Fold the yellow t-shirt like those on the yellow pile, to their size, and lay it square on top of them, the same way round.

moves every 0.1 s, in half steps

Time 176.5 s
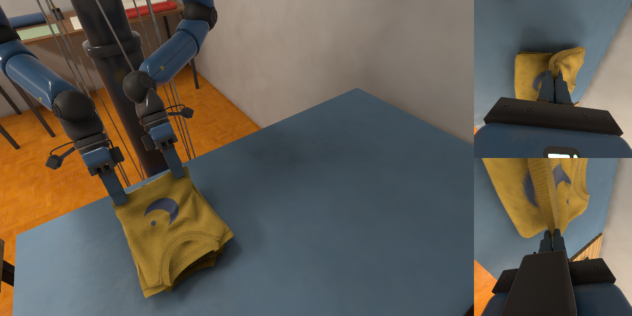C545 R427622334533579448542439433007e346553410 L457622353533579448542438433007e468558455

R495524512496500497500 L493524513
R494522510 L495522512497500499500
R494522510497500499500 L496522509497500499500
R496522509 L496520509
R496520509499500498500 L495520507499500498500
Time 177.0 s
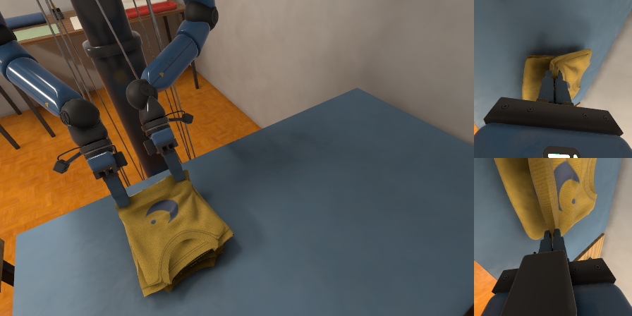C545 R425629337534577446541436435007e344552409 L456628356534577446541437435007e469558456

R495518507499500498500 L495520507
R495518507 L495518507497500499500
R496518506 L497518508
R496518506 L497518508
R496516506 L496516506
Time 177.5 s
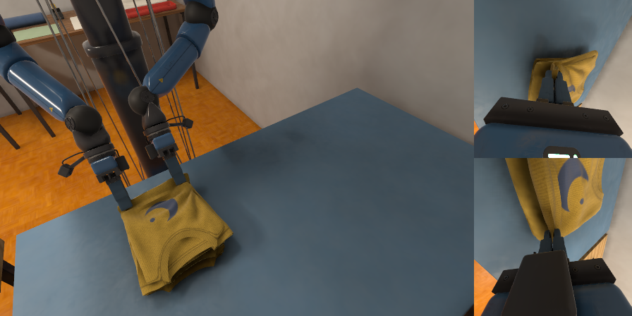C545 R424634338534577446541436435007e344552409 L455634358534576445541435435007e469558455

hold
R499502503
hold
hold
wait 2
R501498497500500500511 L504498498500500500511
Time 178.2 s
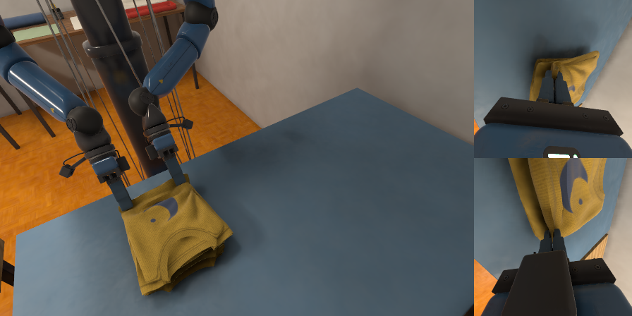C545 R424634339534577446541436435007e343552408 L455634358534576445541435435007e469558455

R504494494500500500525 L504496494500500500525
R506492490 L504494491
R506492490501500502528 L504492491503500501538
R504494494504500503500 L505492493505500502500
R503494496506500504503 L503492496506500504524
